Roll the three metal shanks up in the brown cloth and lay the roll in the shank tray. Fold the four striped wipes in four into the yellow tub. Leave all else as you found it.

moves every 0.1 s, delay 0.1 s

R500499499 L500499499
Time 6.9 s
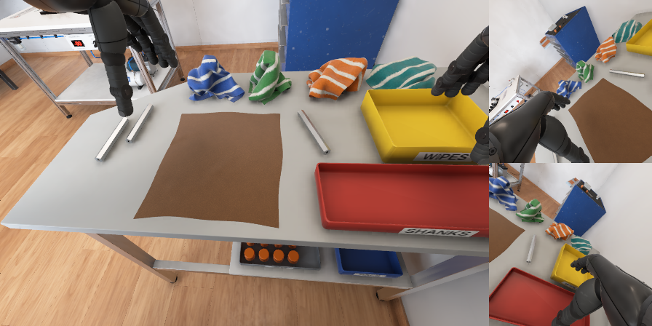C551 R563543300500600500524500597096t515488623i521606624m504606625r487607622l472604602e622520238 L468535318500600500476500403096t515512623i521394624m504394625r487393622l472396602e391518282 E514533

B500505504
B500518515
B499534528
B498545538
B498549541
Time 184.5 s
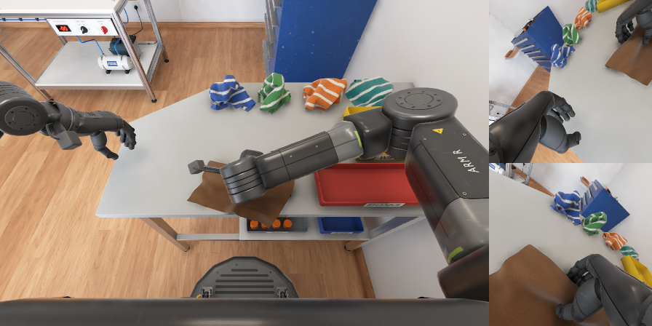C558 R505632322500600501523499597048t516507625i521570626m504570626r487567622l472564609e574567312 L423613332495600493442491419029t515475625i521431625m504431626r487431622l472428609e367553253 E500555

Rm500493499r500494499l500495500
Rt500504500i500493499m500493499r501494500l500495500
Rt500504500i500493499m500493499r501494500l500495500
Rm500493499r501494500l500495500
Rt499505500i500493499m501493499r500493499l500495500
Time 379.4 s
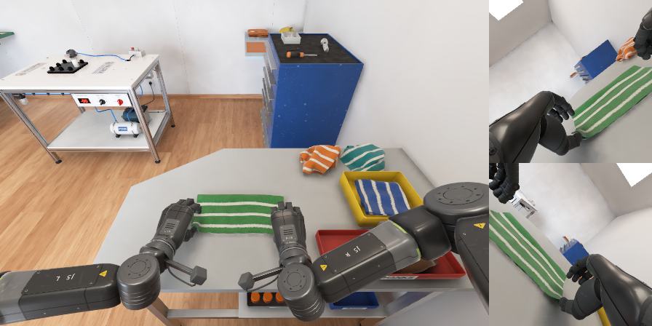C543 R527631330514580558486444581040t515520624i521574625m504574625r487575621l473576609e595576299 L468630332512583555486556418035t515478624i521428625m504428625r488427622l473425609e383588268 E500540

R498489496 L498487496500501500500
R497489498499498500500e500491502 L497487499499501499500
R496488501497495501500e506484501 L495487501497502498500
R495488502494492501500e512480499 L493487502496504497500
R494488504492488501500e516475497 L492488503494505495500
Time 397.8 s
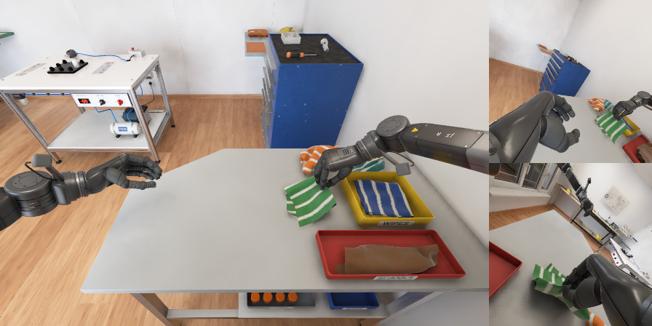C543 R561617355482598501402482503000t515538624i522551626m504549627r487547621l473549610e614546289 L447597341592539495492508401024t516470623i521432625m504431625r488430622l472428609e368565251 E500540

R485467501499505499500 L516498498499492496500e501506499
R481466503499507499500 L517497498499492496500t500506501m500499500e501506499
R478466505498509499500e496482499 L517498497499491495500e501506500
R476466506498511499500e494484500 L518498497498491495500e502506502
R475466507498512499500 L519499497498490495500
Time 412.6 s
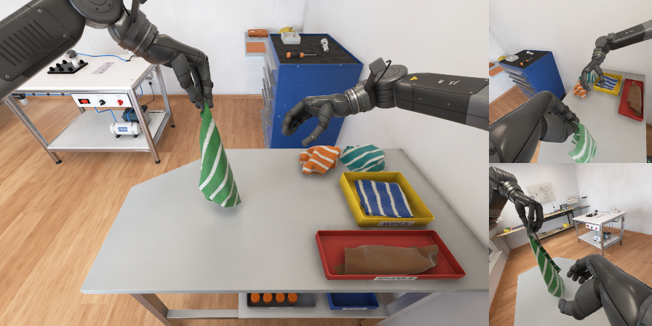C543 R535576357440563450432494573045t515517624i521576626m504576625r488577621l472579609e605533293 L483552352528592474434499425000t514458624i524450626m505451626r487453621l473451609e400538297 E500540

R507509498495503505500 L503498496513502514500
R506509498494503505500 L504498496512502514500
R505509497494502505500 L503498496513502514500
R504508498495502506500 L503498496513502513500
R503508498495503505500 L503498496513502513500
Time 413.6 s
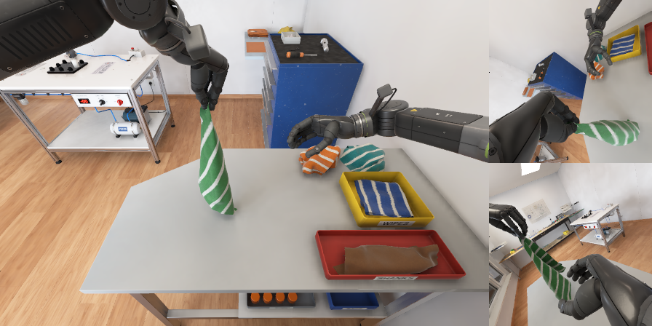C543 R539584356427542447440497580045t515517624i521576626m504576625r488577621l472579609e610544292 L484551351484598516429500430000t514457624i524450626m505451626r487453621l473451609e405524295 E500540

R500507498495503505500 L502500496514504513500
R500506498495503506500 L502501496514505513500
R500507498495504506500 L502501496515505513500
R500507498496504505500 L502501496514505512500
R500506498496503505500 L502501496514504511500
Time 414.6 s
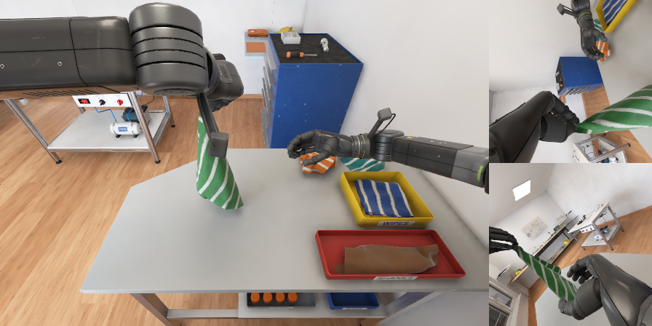C543 R539590356415520451450500587045t515517624i521576626m504576625r488577621l472579609e613554290 L485552351456566561419500441000t515457624i524450626m505452626r487453621l473451609e409518295 E500540

L499500498
L499500498501501501500
R499499499
hold
hold
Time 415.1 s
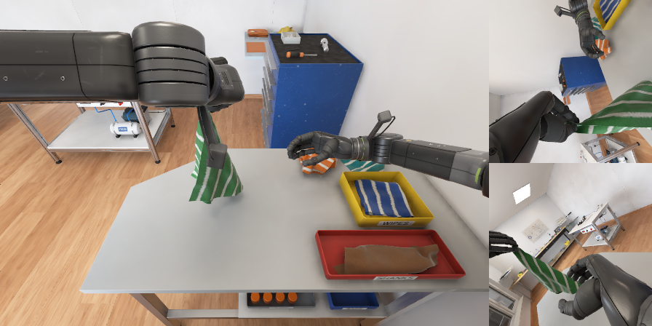C543 R539591356414517451450500587045t515517624i521576626m504576625r488577621l472579609e613555290 L485552350455562565418500443000t515457624i524450626m505452626r487453621l473451609e409518295 E500540

hold
hold
R498498499
R497498499
hold
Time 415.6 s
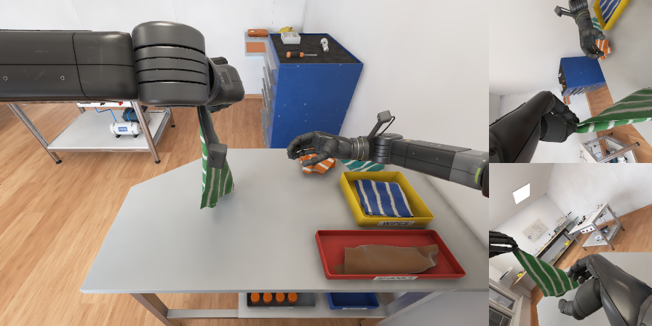C543 R539591356414517451450500587045t515517624i521576626m504576625r488577621l472579609e613555290 L485552350455562565418500443000t515457624i524450626m505452626r487453621l473451609e409518295 E500540

hold
hold
hold
hold
hold
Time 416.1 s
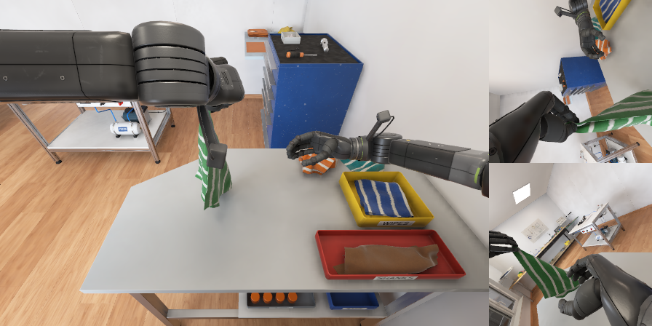C543 R538591356414517451450500587045t515517624i521576626m504576625r488577621l472579609e612555290 L485552350455562565418500443000t515457624i524450626m505452626r487453621l473451609e409518295 E500540

hold
hold
hold
hold
hold
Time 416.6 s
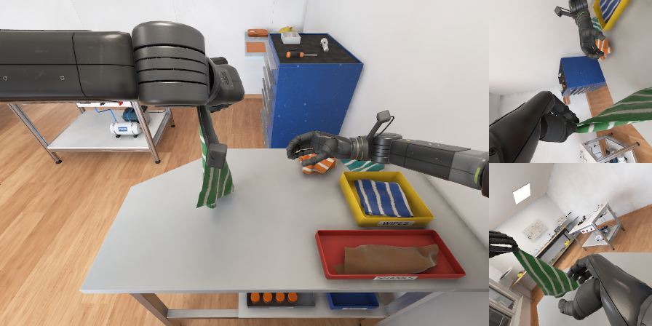C543 R538591356414517451450500587045t515517624i521576626m504576625r488577621l472579609e612555290 L485552350455562565418500443000t515457624i524450626m505452626r487453621l473451609e409518295 E500540

hold
hold
hold
hold
hold
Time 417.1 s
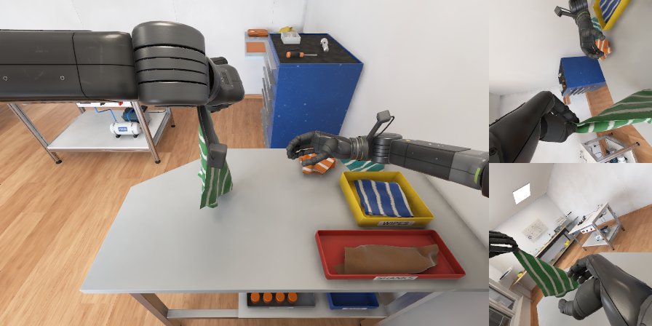C543 R538591356414517451450500587045t515517624i521576626m504576625r488577621l472579609e612555290 L485552350455562565418500443000t515457624i524450626m505452626r487453621l473451609e409518295 E500540

hold
hold
hold
hold
hold
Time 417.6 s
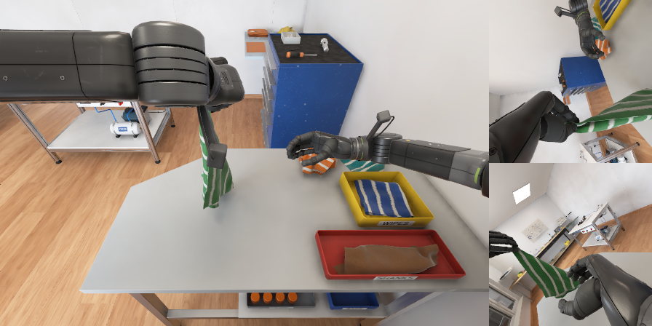C543 R538591356414517451450500587045t515517624i521576626m504576625r488577621l472579609e612555290 L485552350455562565418500443000t515457624i524450626m505452626r487453621l473451609e409518295 E500540

hold
hold
hold
hold
hold
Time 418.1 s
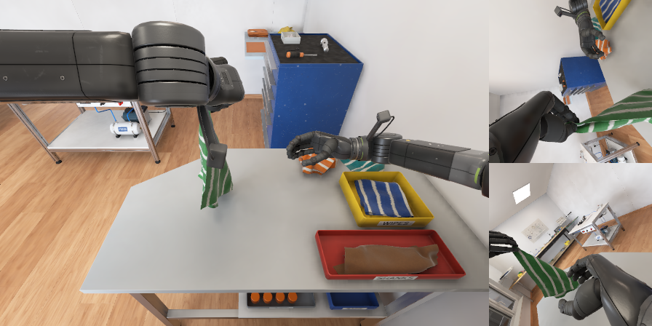C543 R538591356414517451450500587045t515517624i521576626m504576625r488577621l472579609e612555290 L485552350455562565418500443000t515457624i524450626m505452626r487453621l473451609e409518295 E500540

hold
hold
hold
hold
hold
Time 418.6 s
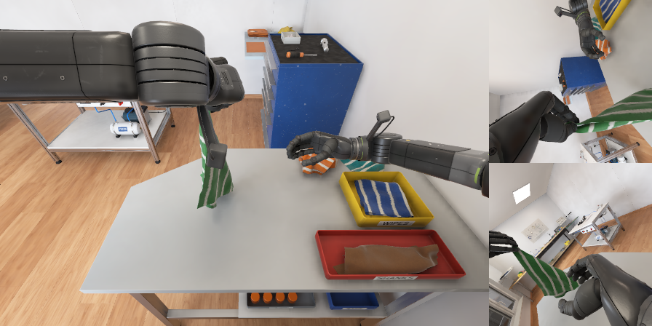C543 R538591356414517451450500587045t515517624i521576626m504576625r488577621l472579609e612555290 L485552350455562565418500443000t515457624i524450626m505452626r487453621l473451609e409518295 E500540

hold
hold
hold
hold
hold
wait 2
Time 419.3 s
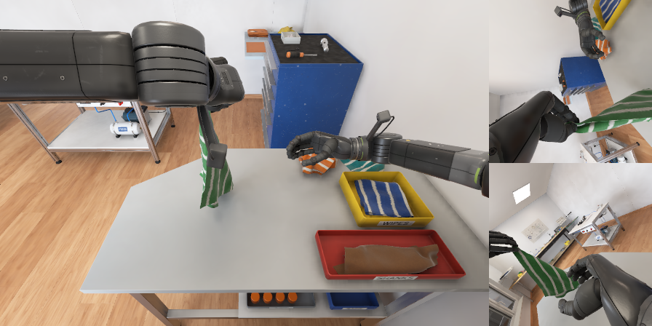C543 R538591356414517451450500587045t515517624i521576626m504576625r488577621l472579609e612555290 L485552350455562565418500443000t515457624i524450626m505452626r487453621l473451609e409518295 E500540

hold
hold
hold
R499500496500502500500t500503500i500496500m500497500r500497500l500497500 L499498500500497500500
R499501494500505500500i500498500m500499500r500496500l500496500 L499498501500495500500e507494501
R499502492500507500500t500510499i500494499m500498500 L499498501500492500500
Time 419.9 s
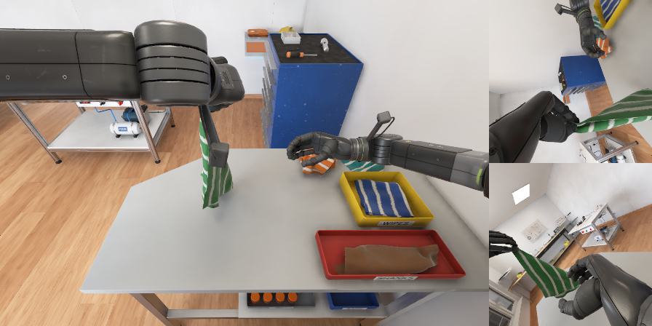C543 R538591355414517453452500588042t515518624i521574626m504575625r488576621l472578609e613555290 L485552351454562563419500441000t515457624i524450626m505452626r487453621l473451609e410518295 E500540

R499502492500507500500t500501500i500499500m499500500 L498497501500491499500
R498503490500508500500t500507499i500495499m500497500 L498497502499489499500
R497504489500510499500t500498500i500501500m500498500 L497497504499488499500
R496504487500511499500 L497498504499487499500
R496504487500511500500 L497498503499486499500
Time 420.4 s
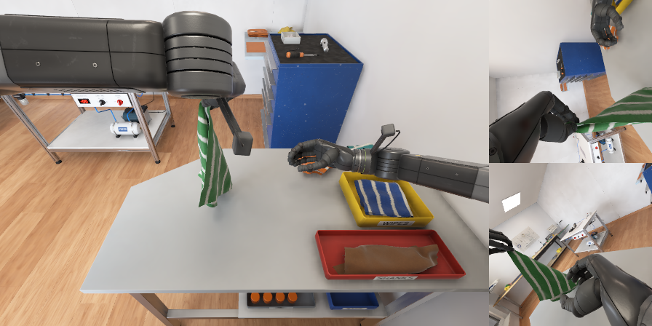C543 R537593351408518466466500594033t515524624i521571625m504572625r488573621l472575609e620555283 L484551352444563553431500428000t515457624i524450626m505452626r487453621l473451609e416515297 E500540

R495505486500512500500 L497497503499485499500
R495506487500512500500 L497497504500485499500
R495506487501512500500 L496497504500485499500
R494505487500512500500 L496498504500485498500
R494505487500511500500 L496498504499486498500e518496503
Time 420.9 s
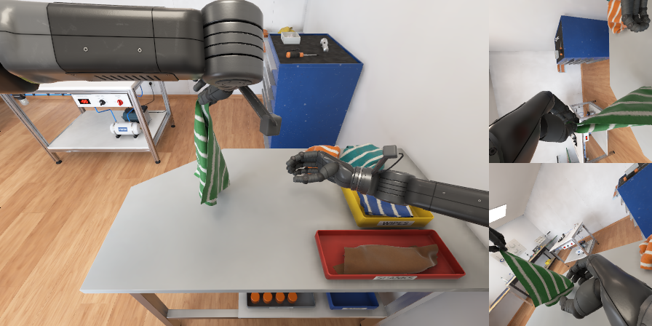C543 R535597346402517486486500599036t515522624i521572625m504572625r488573621l472575609e627560273 L482550354433565536452500412000t515457624i524450626m505452626r487453621l473451609e424514300 E500540

R494504488500510500500 L497499504499486499500
R493505489500510500500 L497498504500487499500
R492505489500510500500 L497499503500488499500i495514494
R490504490500508500500 L497499503500489499500
R491503491500507500500 L496499502500490499500
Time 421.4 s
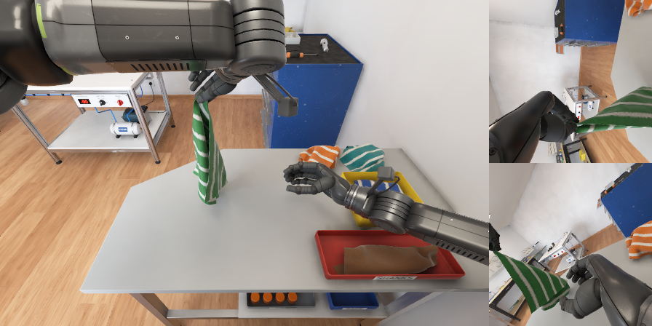C543 R532599342402517502502500600036t515522624i521572625m504572625r488573621l472575609e630573262 L481550356429567521472500404000t515456624i523449626m505452626r487453621l473451609e432513301 E500540

R491502492501506500500 L497499502500492499500
R492503491501507500500e483554472 L496499503500491499500e510498500
R490504490501509501500e473562468 L497499503500488499500e515494498
R489506489500512501500e465564465 L496499504501486498500e518493498
R488505489500513500500e460557467 L496499504501486498500e517496499
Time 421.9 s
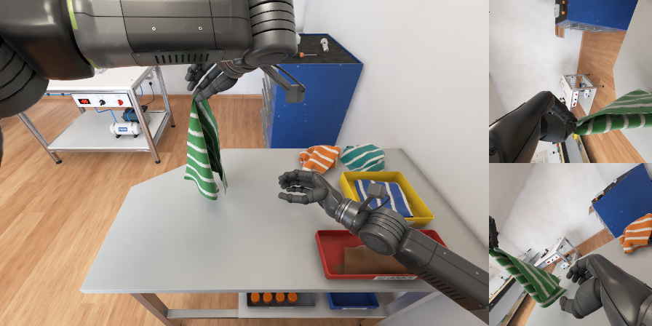C543 R527602338403517517517500599036t515522624i521572625m504572625r488573621l472575609e623598249 L480550357428569506492500400000t514456623i520448626m505452626r487453621l473451609e438513302 E500540

R486505489500512500500e457549470 L495500504500486498500e517496499
R485505490500511500500 L496500504500487499500e518496498
R486505491500510500500 L496499504500488499500e516498499
R487504491500508500500 L496500504500489499500e513501500
R488503492501507501500 L497499503501490499500e512500499
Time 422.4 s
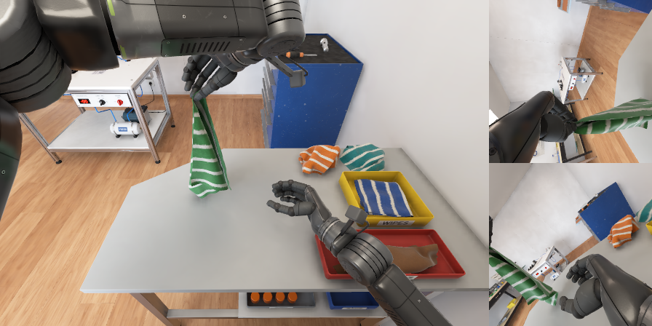C543 R521605334408518535536500593036t515522624i521572625m504572625r488573621l472575609e602621235 L479551359430571489515500401000t514456623i520447626m505452626r487453621l473451609e447511301 E500540

R490503494501506501500 L497500502501492499500
R493502495500505500500 L498499501501495499500e507497498
R496500497 L498499500500497499500
hold
hold
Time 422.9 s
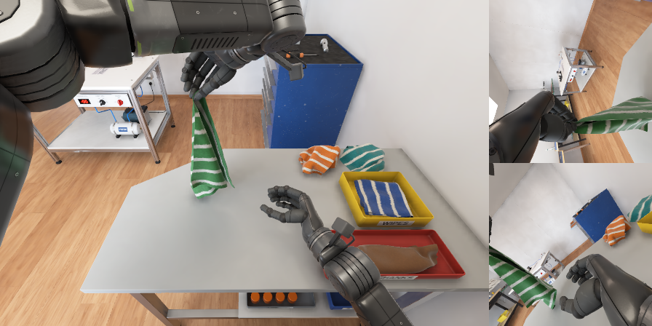C543 R518607332411517543543500590036t515522624i521572625m504572625r488573621l472575609e590628228 L478551360433572482526500403000t515455623i520447626m505452626r487453621l473451609e452510301 E500540

hold
hold
hold
hold
hold
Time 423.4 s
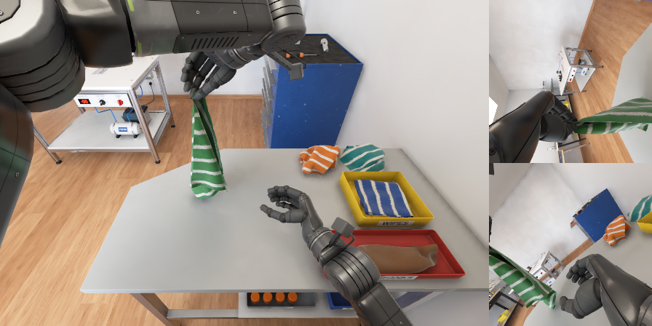C543 R518607332411517542543500590036t515522624i521572625m504572625r488573621l472575609e590628228 L478551360433572482526500403000t515455623i520447626m505452626r487453621l473451609e452510301 E500540

hold
hold
hold
hold
hold
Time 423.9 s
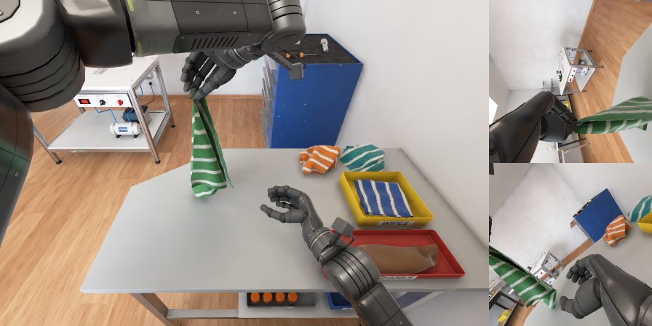C543 R518607332411517542543500590036t515522624i521572625m504572625r488573621l472575609e590628228 L478551360433572482526500403000t515455623i520447626m505452626r487453621l473451609e452510301 E500540

hold
hold
hold
hold
hold
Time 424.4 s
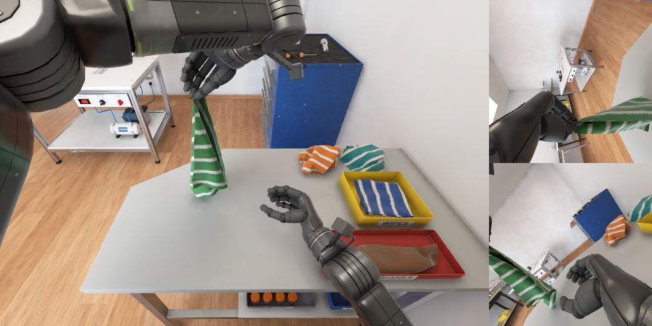C543 R518607332411517542543500590036t515522624i521572625m504572625r488573621l472575609e590628228 L478551360433572482526500403000t515455623i520447626m505452626r487453621l473451609e452510301 E500540

hold
hold
hold
hold
hold
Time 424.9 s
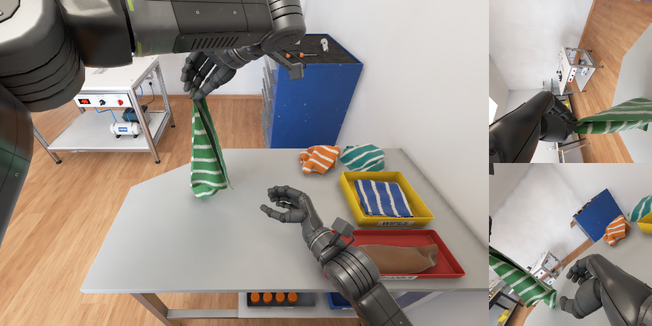C543 R518607332411517542543500590036t515522624i521572625m504572625r488573621l472575609e590628228 L478551360433572482526500403000t515455623i520447626m505452626r487453621l473451609e452510301 E500540

hold
hold
hold
hold
hold
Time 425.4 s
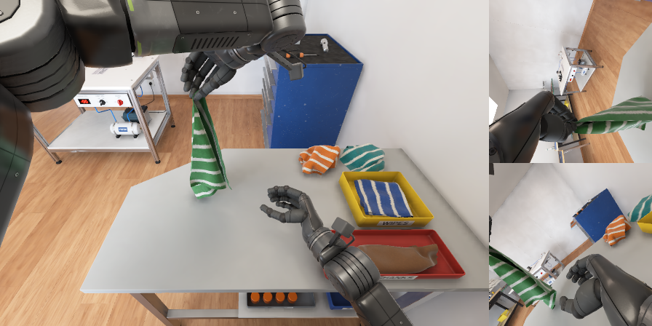C543 R518607332411517542543500590036t515522624i521572625m504572625r488573621l472575609e590628228 L478551360433572482526500403000t515455623i520447626m505452626r487453621l473451609e452510301 E500540

hold
hold
hold
hold
hold
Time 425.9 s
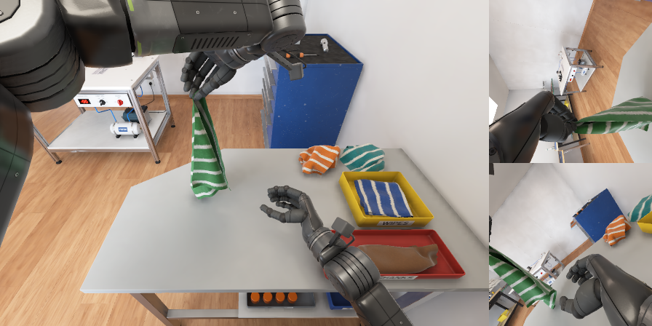C543 R518607332411517542543500590036t515522624i521572625m504572625r488573621l472575609e590628228 L478551360433572482526500403000t515455623i520447626m505452626r487453621l473451609e452510301 E500540

hold
hold
hold
hold
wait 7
R491499500499503498500
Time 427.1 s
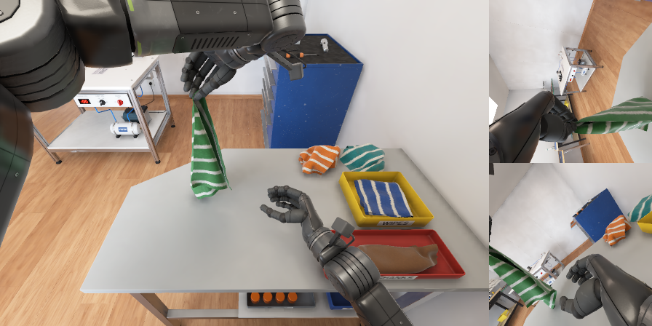C543 R518607332411517542543500590036t515522624i521572625m504572625r488573621l472575609e590628228 L478551360433572482526500403000t515455623i520447626m505452626r487453621l473451609e452510301 E500540

R483499502498506496500
R475498504497508494500
R472498505496510493500e449513508
R470498506496511493500e452509513
R470498508496510493500e459505518
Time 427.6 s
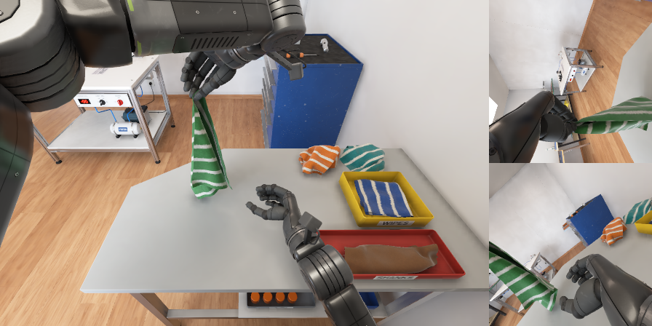C543 R509607334419527552554500584036t515522624i521572625m504572625r488573621l472575609e573633229 L478551360433572482526500403000t515455623i520447626m505452626r487453621l473451609e452510301 E500540

R474498508496507494500e471501522
R478499508496505495500e483499525
R483500510497503496500e495497527
R486501512e502496528
R488501513499500498500e506495529
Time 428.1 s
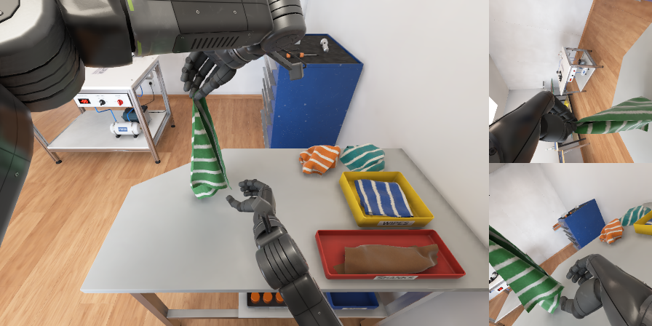C543 R498607339428537558563500578036t515522624i521572625m504572625r488573621l472575609e560634241 L478551360433572482526500403000t514455623i520447626m505452626r487453621l473451609e452510301 E500540

R489502513498499498500e507494529
R490501513e508492529
R492502513499500499500e508492526
R494501511e507493521
R496500508500500499500e505494516
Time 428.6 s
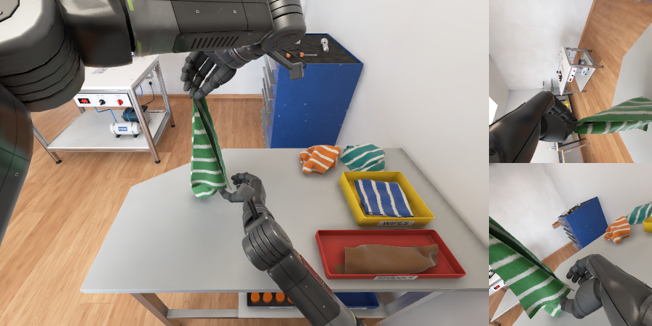C543 R493608346428540557562500578036t515522624i521572625m504572625r488573621l472575609e563631255 L478551360433572482526500403000t514455623i520447626m505452626r487453621l473451609e452510300 E500540

R498500504e503496509
hold
hold
hold
Rt500504500i500496500m500495500r500495500l500495500
hold
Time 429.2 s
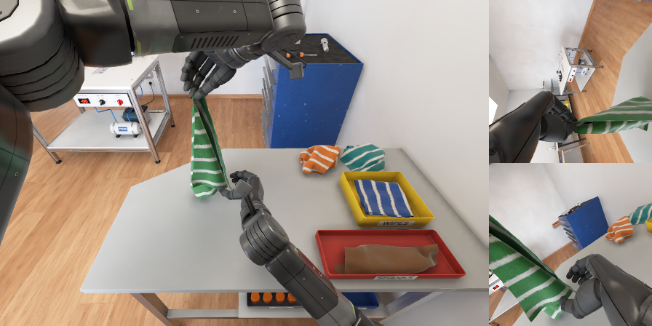C543 R492609348429541557562500578036t515522624i521572625m504572625r488573621l472575609e565629259 L478551360433572482526500403000t514455623i520447626m505452626r487453621l473451609e452510300 E500540

Ri500496500m500495500r500495500l500495500
Rt500503500i500496500m500495500r500495500l500495500
Rt500503500i500496500m500495500r500495500l500495500
Ri500496500m500495500r500495500l500495500
Rt500503500i500496500m500495500r500495500l500495500
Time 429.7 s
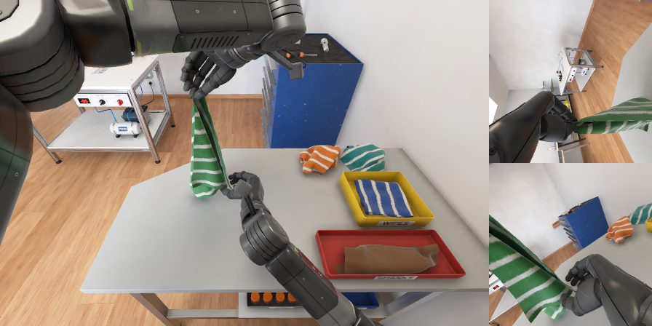C543 R492609348429541557562500578022t515527624i521565625m504564625r488564621l472566609e565629259 L478551360433572482526500403000t514455623i520447626m505452626r487453621l473451609e452510300 E500540

Rt500503500i500496500m500495500r500495500l500495500
Rt500504500i500496500m500495500r500495500l500495500
Rt500504500i500495500m500495500r500495500l501495500
Rt499504500i500495500m500495500r500495500l501495500
Rt499504500i500495500m500495500r500495500l500495500
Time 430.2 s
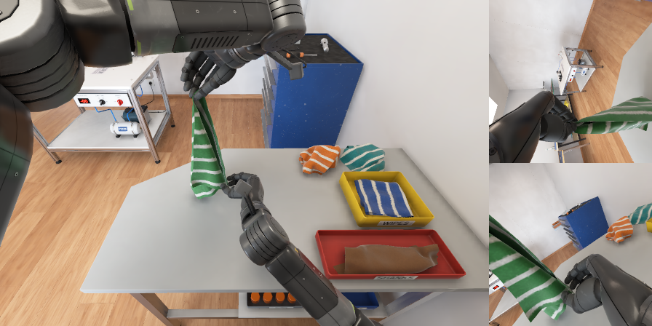C543 R492609348429541557562500578010t516532624i521559625m504556625r488556622l472558609e565629259 L478551360433572482526500403000t514455623i520447626m505452626r487453621l473451609e452510300 E500540

Rt500504500i500495500m500495500r500495500l500495500
Rt500504500i500495500m500495500r500495500l500495500
Rt500504500i500495500m500495500r500495500l500495500
Rt500504500i500495499m500496500r500496500l500496500
Rt500505500i500494498
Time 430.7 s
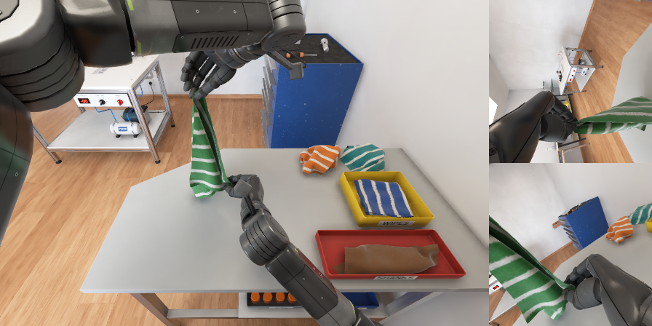C543 R492609348429541557562500578000t515537624i521552626m504549626r488549622l472551609e565629259 L478551360433572482526500403000t514455623i520447626m505452626r487453621l473451609e452510300 E500540

Rt500506500i500496499
hold
Rt501511496i499495498m500496497
Rt502519493i498490496m501494497
Rt502525489i498486494m501492496
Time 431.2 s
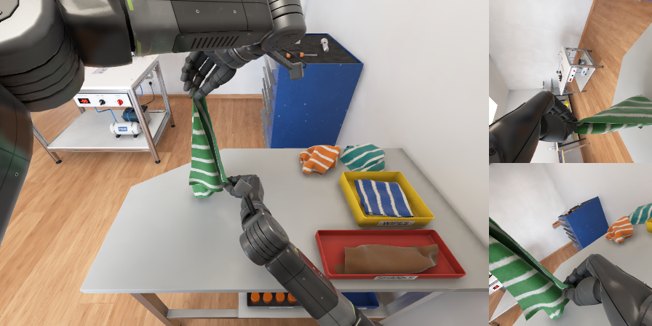C543 R492609348429541557562500578000t515538625i521550626m503548626r488547622l472549609e565629259 L478551360433572482526500403000t514455623i520447626m505452626r487453621l473451609e452510300 E500540

hold
hold
hold
hold
hold
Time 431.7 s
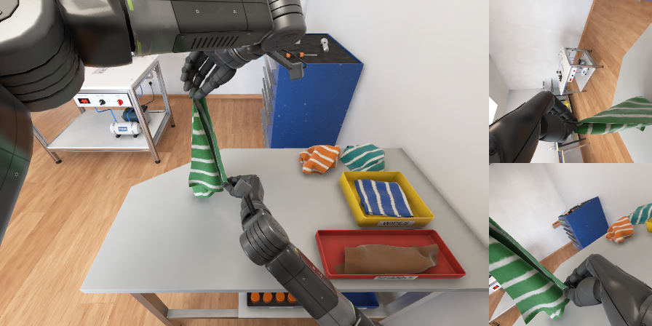C543 R492609348429541557562500578000t514539625i520550625m503547626r488547622l472549609e565629259 L478551360433572482526500403000t514455623i520447626m505452626r487453621l473451609e452510300 E500540

hold
hold
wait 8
R503495498498498498500e507496507 L498499497500501499500
R507492496497497497500e515492514 L496498494501502497500
R511488495496495495500e523488520 L494497491501502495500
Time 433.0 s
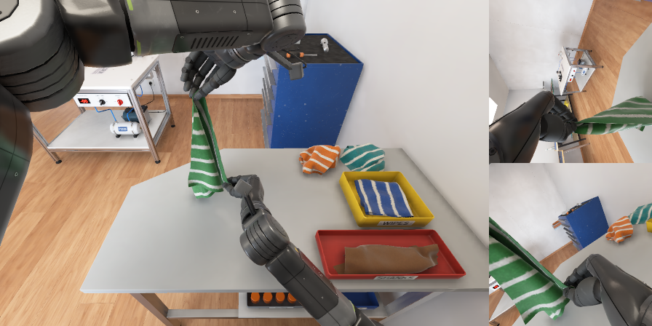C543 R492609348428542556562500579000t514539625i520550625m503547626r488547622l472549609e565629260 L478551360433572482525500403000t514455623i520447626m505452626r487453621l473451609e451510300 E500540

R513487493496494493500e524487520 L492496489501503493500
R515483493495493492500e522485520 L492496488502504492500
R516482492494492491500e520485519 L491496487502504491500
R516481492494491491500e518484520 L491497486502504491500
R515482491495491490500e517483520 L491498487501504491500e473492490
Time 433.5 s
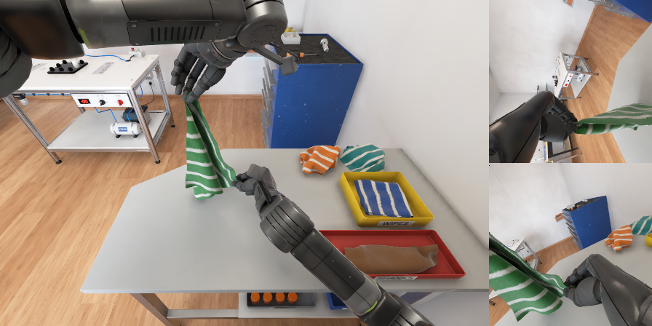C543 R499603345429554544553500585000t514539625i520550626m503547626r488547622l472549609e576622269 L475550355441580488520500402000t514456623i520447626m505452626r487453621l473451609e439507298 E500540

R515481491495492490500e515482520 L492498487501504491500e476490488
R515481491496492490500e514481520 L493498486501504491500e476491487
R514481492496492490500e512480519 L493500485501504491500
R513481492496491490500 L493500486501504491500
R513479492496491489500 L493500486501504491500
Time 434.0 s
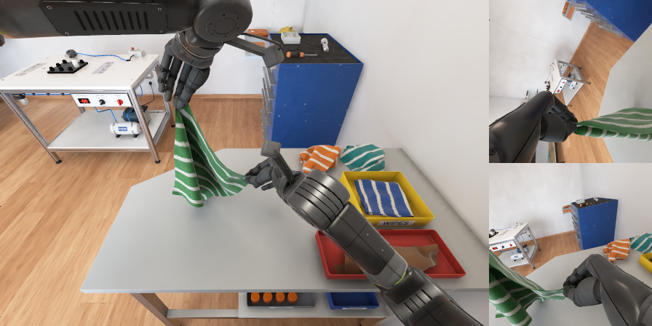C543 R507594340434569529540500592000t515540625i520550626m503547626r488547622l472549609e584613279 L471550349453588494512500401000t514456623i520448626m505452626r487453621l473451609e425503293 E500540

R513480491496491489500 L494502486501504491500
R513480491496491489500 L495502486501504491500
R513482491497491489500 L495502485500504491500
R512482492497491489500e513472517 L495504485500504490500
R511483492497491489500e517466516 L495506485500504490500
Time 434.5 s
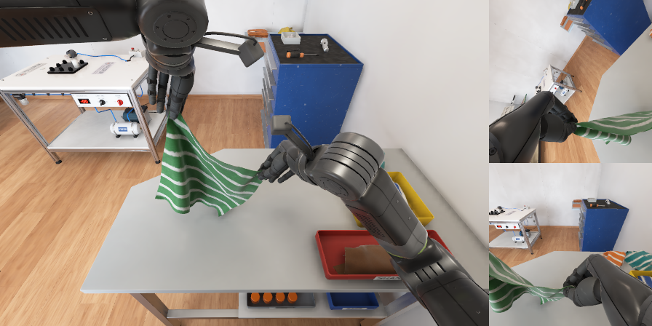C543 R514585335445582515525500597000t515540625i520550626m503547626r488547622l472549609e588602288 L469552342468595498505500400000t514456624i520448626m505452626r487453621l473451609e412506289 E500540

R511483492498492489500e519463515 L495507486500504491500e475515493
R511484491499492489500e518464512 L496508486500504491500
R510484491499492489500e517464510 L496509486500504491500
R509484492499492490500e515465507 L497508486500504491500
R508485491499491490500e515466505 L498510486499504491500
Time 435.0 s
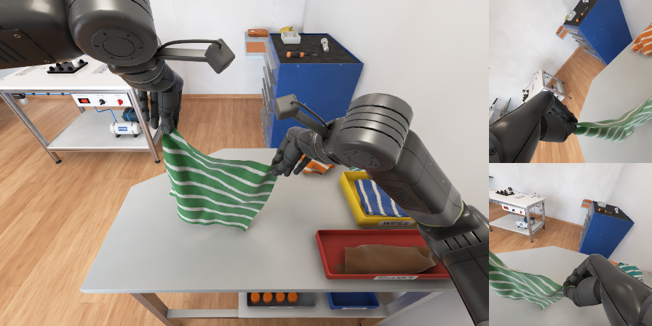C543 R520578331460592505511499599000t515540625i520550626m503547626r488547622l472549609e597584294 L467556336483599500498500400000t514456624i520448626m505452626r487453621l473451609e400512284 E500540

R508487491499491489500e512467504 L499512486499504491500
R508486492500492489500e510466504 L499513486499505491500
R508486492500492489500e510467502 L499513486499505491500
R507488492500492490500e508470501 L499513486499504492500
R506488492501493491500e508471499 L500512488499503493500
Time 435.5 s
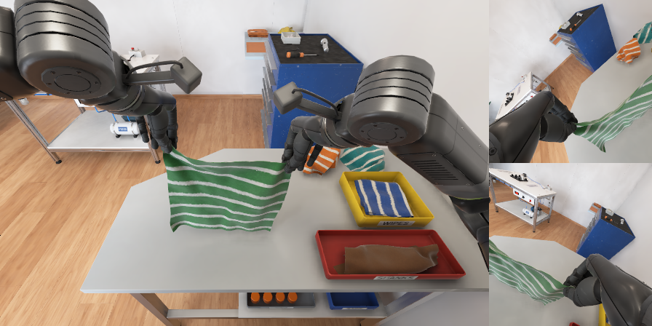C543 R525571327478598499496500600000t515540625i520550626m503547626r488547622l472549609e603567297 L467563329499600500490499400000t514456624i520448626m505452626r487453621l473451609e390520280 E500540

R504491493501494493500e506477499 L500510490499503494500
R503493495501496495500e503482499 L500507493499502495500
R502497497500498497500e503491499 L500504495500501497500
R501497498500499499500e502495499
R501499499
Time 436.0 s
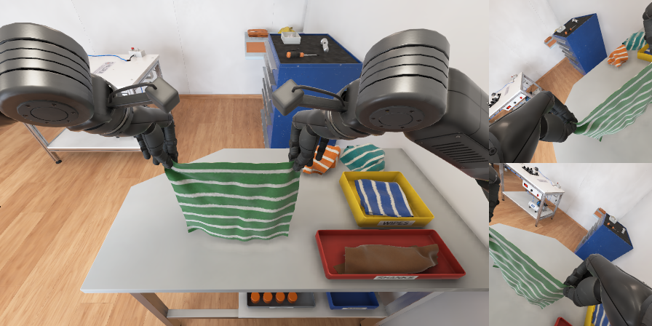C543 R528568324490599499487500599000t515540625i520550626m503547626r488547622l472549609e606556296 L467568325508600498486499401000t514456624i520448626m505452626r487453621l473451609e384525277 E500540

hold
hold
hold
hold
R501499499
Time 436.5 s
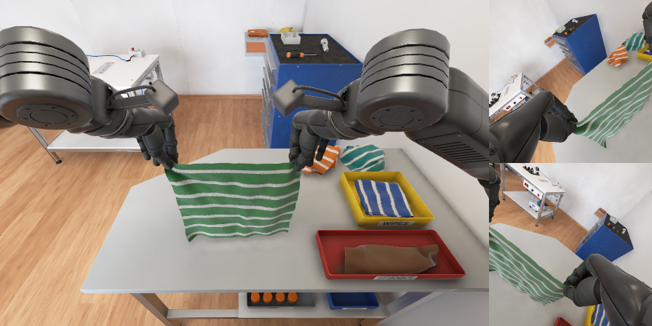C543 R528568324490599499487500599000t515540625i520550626m503547626r488547622l472549609e606556296 L467568325508600498486500401000t514456624i520448626m505452626r487453621l473451609e384525277 E500540

hold
hold
R501499499
hold
hold
